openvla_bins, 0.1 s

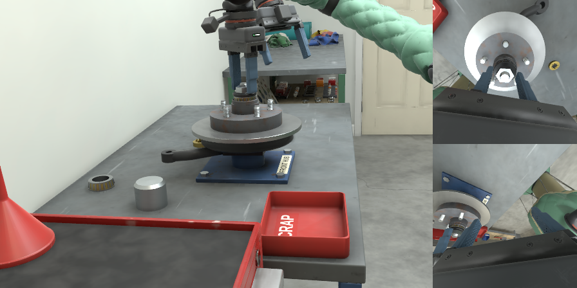R 171 -212 1211, 30 95 -10, 84 -21 50, 110. L 58 -123 1057, 7 95 29, -49 -22 84, 49. Camera 373, -7 -96 -29

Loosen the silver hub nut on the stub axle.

128 128 129 128 128 128 255 128 128 128 131 171 141 114
